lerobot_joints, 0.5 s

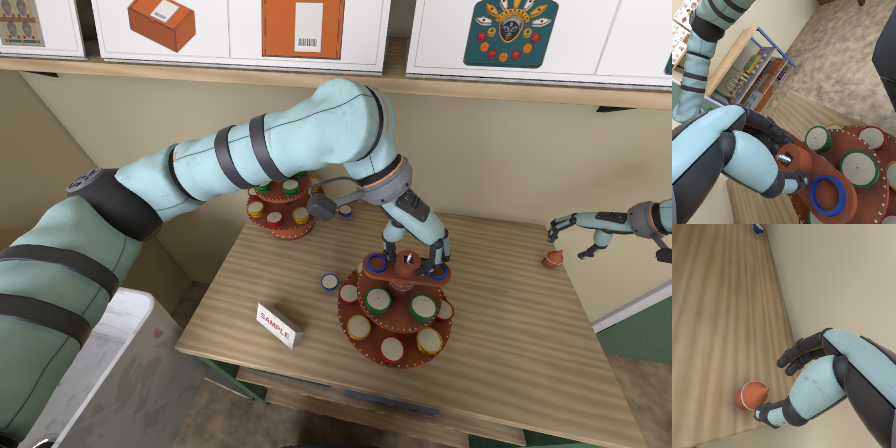R joints 70 88 -77 72 151 -53 -47, 562 -474 836, 0 0 -100, 77 64 0, 45, tips 12 10 105, 18 68 106, 3 68 105. L joints 93 32 -55 100 129 -87 0, 402 -82 986, 0 0 -100, 36 93 0, 28, tips 13 -19 104, 18 -59 106, 3 -59 105. Torso joints 175. Base. Camera 193 3 1290, 67 5 -74, 6 -100 -1
{"right_j1.pos": 69.7, "right_j2.pos": 87.5, "right_j3.pos": -77.1, "right_j4.pos": 71.9, "right_j5.pos": 151.2, "right_j6.pos": -52.9, "right_j7.pos": -46.7, "right_grip.pos": 56, "right_thumb_x.pos": 12.5, "right_thumb_y.pos": 10.3, "right_thumb_z.pos": 104.7, "right_index_x.pos": 17.7, "right_index_y.pos": 68.1, "right_index_z.pos": 105.6, "right_middle_x.pos": 3.1, "right_middle_y.pos": 68.1, "right_middle_z.pos": 105.0, "left_j1.pos": 92.9, "left_j2.pos": 32.0, "left_j3.pos": -54.6, "left_j4.pos": 100.2, "left_j5.pos": 128.8, "left_j6.pos": -87.2, "left_j7.pos": 0.5, "left_grip.pos": 34, "left_thumb_x.pos": 12.5, "left_thumb_y.pos": -19.1, "left_thumb_z.pos": 104.4, "left_index_x.pos": 18.3, "left_index_y.pos": -59.1, "left_index_z.pos": 105.6, "left_middle_x.pos": 2.9, "left_middle_y.pos": -59.4, "left_middle_z.pos": 105.1, "t1.pos": 175.5, "forward.pos": 0.0, "left.pos": 0.0, "turn_left.pos": 0.0}

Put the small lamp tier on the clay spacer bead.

{"right_j1.pos": 69.7, "right_j2.pos": 87.5, "right_j3.pos": -77.1, "right_j4.pos": 71.9, "right_j5.pos": 151.2, "right_j6.pos": -52.9, "right_j7.pos": -46.7, "right_grip.pos": 56, "right_thumb_x.pos": 12.6, "right_thumb_y.pos": 9.7, "right_thumb_z.pos": 104.6, "right_index_x.pos": 17.7, "right_index_y.pos": 68.6, "right_index_z.pos": 105.5, "right_middle_x.pos": 3.1, "right_middle_y.pos": 68.2, "right_middle_z.pos": 104.9, "left_j1.pos": 92.7, "left_j2.pos": 32.0, "left_j3.pos": -54.8, "left_j4.pos": 100.4, "left_j5.pos": 128.1, "left_j6.pos": -86.8, "left_j7.pos": 0.9, "left_grip.pos": 43, "left_thumb_x.pos": 12.7, "left_thumb_y.pos": -15.9, "left_thumb_z.pos": 104.8, "left_index_x.pos": 18.3, "left_index_y.pos": -62.0, "left_index_z.pos": 106.0, "left_middle_x.pos": 3.0, "left_middle_y.pos": -63.6, "left_middle_z.pos": 105.4, "t1.pos": 175.5, "forward.pos": 0.1, "left.pos": 0.1, "turn_left.pos": 0.0}
